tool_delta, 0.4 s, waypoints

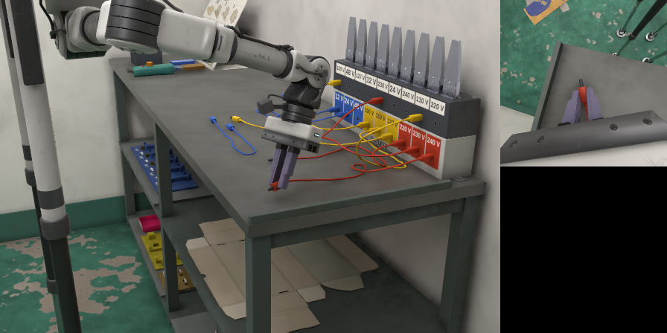R 51 452 1085, -28 91 -31, -75 0 67, 13. Base. Camera 489, 0 36 93, 100 1 0

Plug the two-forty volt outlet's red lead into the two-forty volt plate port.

R486498428525501447487 B500500500
